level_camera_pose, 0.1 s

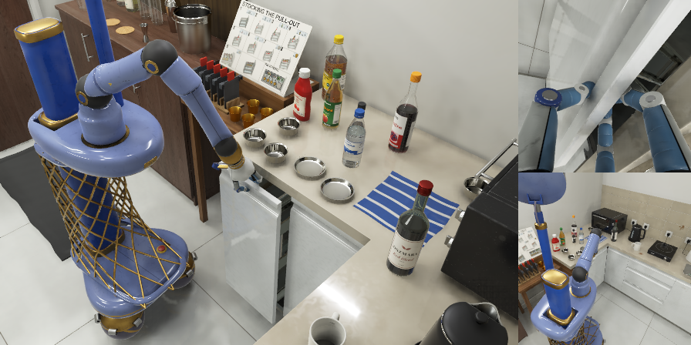R -23 1064 1198, 30 90 30, 65 -43 63, 9, tips 0 -20 146, 6 6 141, -7 5 142. Base. Camera 1480, 0 65 76, 100 -1 0
R494766549530590530565457563009t500500500i500500500m500500500 B500500500

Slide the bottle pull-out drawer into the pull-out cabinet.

R495765550531590530565457563000t500512494i498497498m503497498
